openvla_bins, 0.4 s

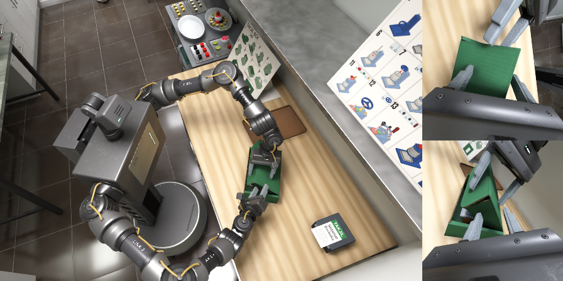R 209 204 1080, 46 -55 69, 63 -34 -69, 46. L 216 144 1114, -8 78 62, -99 -13 2, 82. Base. Camera 1183, -9 -53 -84

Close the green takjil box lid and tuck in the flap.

127 149 114 128 128 128 106 128 128 128 128 128 128 189 128 128 128
